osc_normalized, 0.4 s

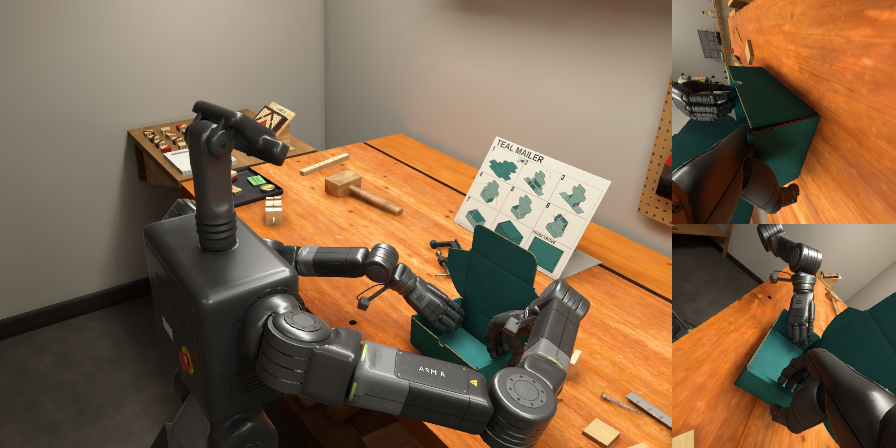R 515 -188 87, 0 0 -100, 5 100 0, 28, tips 15 26 124, 21 68 125, 4 69 125, -13 68 122, -27 70 109. L 551 34 34, 74 9 -67, 3 99 17, 37, tips 15 -21 124, 21 -73 125, 4 -73 125, -12 -73 122, -28 -75 110. Base. Camera -318 -867 934, 47 75 -46, 85 -53 0

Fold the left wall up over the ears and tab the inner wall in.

[-0.003, -0.001, 0.002, 0.000, 0.000, 0.000, 0.49, 0.000, 0.000, 0.000, 0.000, 0.000, 0.000, -0.001, -0.009, -0.002, 0.000, 0.000, 0.000, 0.000, 0.000, 0.000, 0.002, -0.002, -0.023, 0.000, 0.000, 0.000, 0.25, 0.000, 0.000, 0.000, 0.006, 0.000, 0.001, 0.000, 0.000, 0.000, 0.000, 0.000, 0.000, 0.000, 0.000, 0.000, 0.000, 0.000, 0.000]
